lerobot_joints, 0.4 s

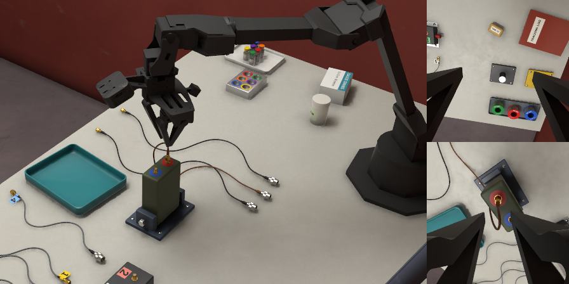R joints 43 28 60 0 92 -13, 422 -137 994, 0 0 -100, -82 57 0, 24. L joints -2 -1 77 4 106 -2, 397 470 1119, -3 -7 -100, 1 100 -7, 66. Camera -73 715 1734, 34 -72 -60, -88 -47 6
{"right_j1.pos": 42.7, "right_j2.pos": 27.8, "right_j3.pos": 59.8, "right_j4.pos": -0.3, "right_j5.pos": 92.4, "right_j6.pos": -12.7, "right_grip.pos": 37, "left_j1.pos": -2.2, "left_j2.pos": -1.2, "left_j3.pos": 77.2, "left_j4.pos": 3.8, "left_j5.pos": 106.1, "left_j6.pos": -1.9, "left_grip.pos": 100}

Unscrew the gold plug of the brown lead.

{"right_j1.pos": 42.6, "right_j2.pos": 27.6, "right_j3.pos": 66.9, "right_j4.pos": 0.1, "right_j5.pos": 85.8, "right_j6.pos": -12.5, "right_grip.pos": 32, "left_j1.pos": -2.2, "left_j2.pos": -1.2, "left_j3.pos": 77.2, "left_j4.pos": 3.8, "left_j5.pos": 106.1, "left_j6.pos": -1.9, "left_grip.pos": 100}
